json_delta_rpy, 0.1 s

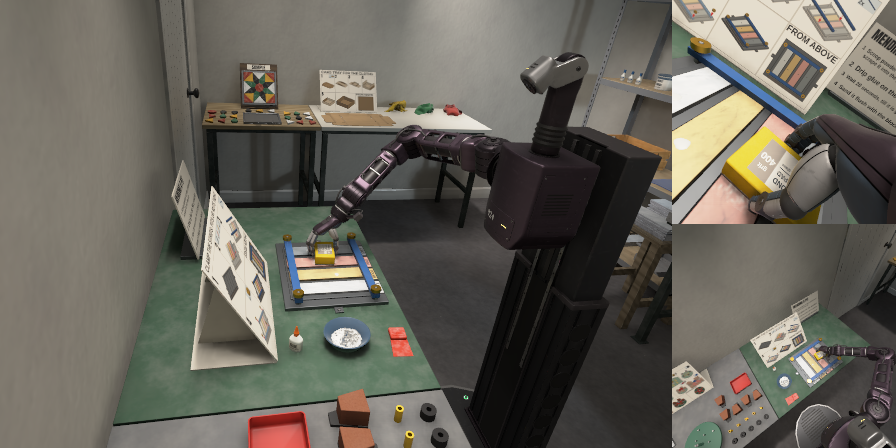R 484 -304 43, 0 18 -98, 100 4 0, 53, tips 19 4 104, 17 70 105, 4 69 104, -11 67 101, -23 66 92. Base. Camera 721 869 765, -20 -87 -46, -98 19 7

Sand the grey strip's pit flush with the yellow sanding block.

{"arm": {"position": {"x": -4.7, "y": -0.6, "z": -0.4}, "grip": 0.48}}
